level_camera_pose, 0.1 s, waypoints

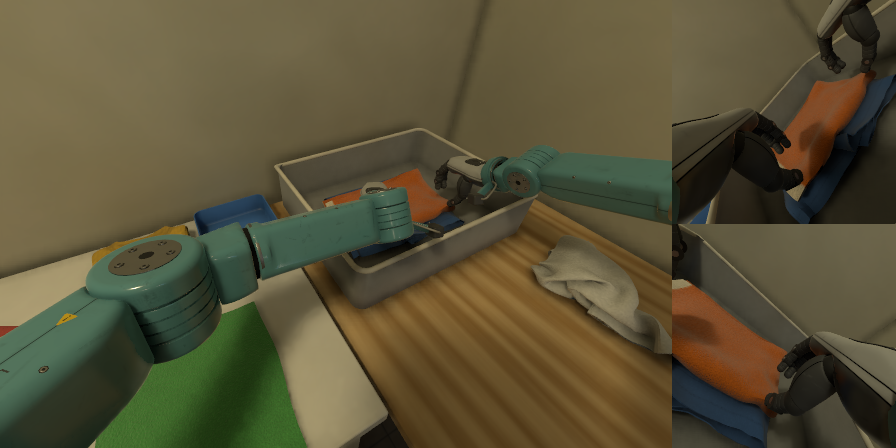R 262 411 577, -10 95 31, -30 -33 89, 36, tips 15 21 124, 21 72 125, 4 72 125. L 78 411 479, -1 95 33, 4 33 -94, 36, tips 15 -21 124, 21 -72 125, 4 -73 125. Base. Head -6 41. Camera 500, 0 66 75, 100 0 0
R566603394490595531470467589036t500500500i500500500m500500500 L519603370499595533504533406036t500500500i500500500m500500500 B500500500 E500500

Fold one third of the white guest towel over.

R568591392489594532468466589036 L521591367498594534505534406037i500499500m500499500 E501502
